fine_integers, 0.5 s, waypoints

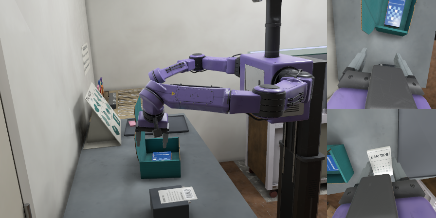R 540 -261 128, 9 -2 -100, -5 -100 1, 56. L 616 259 204, 6 -42 -90, -98 14 -13, 80. Base. Camera 703 1281 624, -13 -95 -28, -99 15 -6
53966,-26076,12772,31244,-794,1369,5596,61611,25944,20410,18439,-21815,5386,8037,0,0,0

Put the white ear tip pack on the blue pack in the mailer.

52106,-11385,12362,31179,-2330,1229,4626,61615,26001,20415,18445,-21815,5395,8037,0,0,-1
